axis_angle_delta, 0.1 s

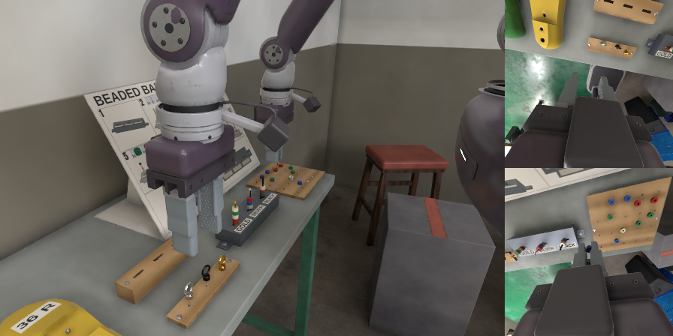R 492 -128 105, 1 -1 -100, 0 -100 1, 11. L 416 269 159, 1 0 -100, 0 -100 0, 40. Base. Camera 206 539 389, 42 -82 -40, -89 -46 1

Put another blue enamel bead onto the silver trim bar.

right position: -0.1 5.3 0.4; rotation: 0.72 0.63 0.28 0.4; gripper: 0.0
left position: 0.1 0.1 0.0
base: 0.0 0.0 0.0
